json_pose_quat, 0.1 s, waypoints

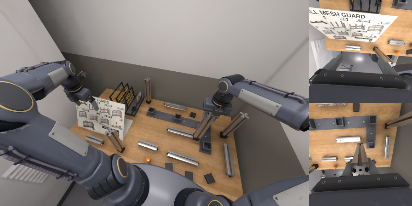R 447 -149 349, 0 0 -100, 4 -100 0, 40. L 308 497 369, 0 0 -100, 0 -100 0, 110. Base. Camera 47 25 839, 63 20 -75, 31 -95 0
{"right": {"position": [0.447, -0.149, 0.349], "rotation": [0.001, -1.000, -0.019, -0.001], "gripper": 0.040}, "left": {"position": [0.308, 0.497, 0.369], "rotation": [0.001, 1.000, 0.000, -0.001], "gripper": 0.110}, "base": [0.000, 0.000, 0.000]}

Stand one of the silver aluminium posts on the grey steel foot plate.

{"right": {"position": [0.444, -0.242, 0.348], "rotation": [-0.002, -1.000, -0.018, -0.001], "gripper": 0.000}, "left": {"rotation": [0.000, 1.000, 0.000, -0.001]}}
